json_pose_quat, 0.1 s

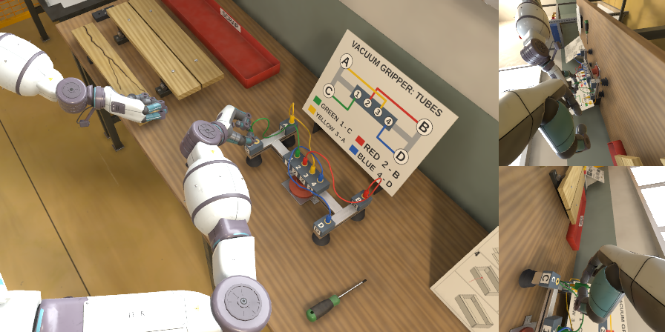R 810 43 184, 72 -29 -63, 43 90 7, 0, tips 25 43 133, 28 70 135, 9 55 78. L 635 294 194, 89 20 -42, -26 96 -10, 10, tips 24 -37 133, 26 -79 135, 9 -54 93. Camera 321 -635 1229, 32 46 -83, 82 -57 0
{"right": {"position": [0.810, 0.043, 0.184], "rotation": [0.427, 0.212, 0.877, -0.062], "gripper": 0.000, "thumb": [0.025, 0.043, 0.133], "index": [0.028, 0.070, 0.135], "middle": [0.009, 0.055, 0.078]}, "left": {"position": [0.635, 0.294, 0.194], "rotation": [0.539, -0.140, 0.830, 0.030], "gripper": 0.010, "thumb": [0.024, -0.037, 0.133], "index": [0.026, -0.079, 0.135], "middle": [0.009, -0.054, 0.093]}}

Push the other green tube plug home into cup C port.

{"right": {"position": [0.838, 0.051, 0.170], "rotation": [0.479, 0.188, 0.854, -0.077], "thumb": [0.028, 0.058, 0.125], "index": [0.030, 0.056, 0.127]}, "left": {"rotation": [0.539, -0.139, 0.830, 0.029], "thumb": [0.024, -0.037, 0.134], "index": [0.025, -0.080, 0.135], "middle": [0.009, -0.054, 0.092]}}
